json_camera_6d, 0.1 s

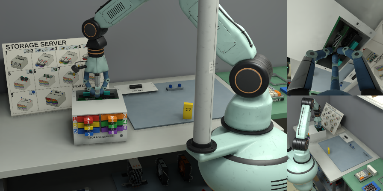R -178 -13 1478, -2 91 42, -17 -42 89, 13, tips 0 -15 147, 12 7 146, -12 7 147. Base. Camera 763, 2 -90 -43
{"arm": {"position": [-0.178, -0.013, 1.478], "rotation": [-0.986, 0.050, -0.162, -0.168, -0.419, 0.892], "gripper": 0.013, "thumb": [0.000, -0.015, 0.147], "index": [0.012, 0.007, 0.146], "middle": [-0.012, 0.007, 0.147]}, "base": [0.000, 0.000, 0.000]}

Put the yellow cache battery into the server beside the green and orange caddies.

{"arm": {"position": [-0.178, -0.019, 1.476], "rotation": [-0.986, 0.051, -0.161, -0.168, -0.419, 0.892], "gripper": 0.014, "thumb": [0.000, -0.016, 0.146], "index": [0.013, 0.008, 0.146], "middle": [-0.013, 0.007, 0.147]}, "base": [0.000, 0.000, 0.000]}
